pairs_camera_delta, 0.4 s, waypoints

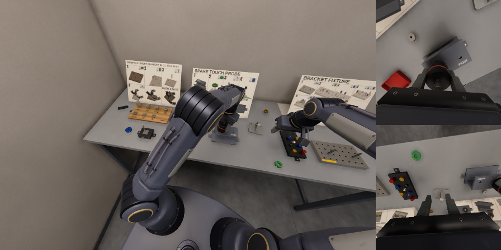R 426 31 587, 7 35 93, -98 -16 14, 35. L 196 7 707, 0 63 78, 67 58 -47, 52. Base. Camera 665, 0 -64 -77

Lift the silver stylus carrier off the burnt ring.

R: rotation rx=+0.1 ry=-0.3 rz=+0.2 | L: position x=+0 y=-10 z=-12 rotation rx=-0.3 ry=+0.2 rz=-0.1 grip=-11 | base forward=+0 left=+0 turn_left=+0.0
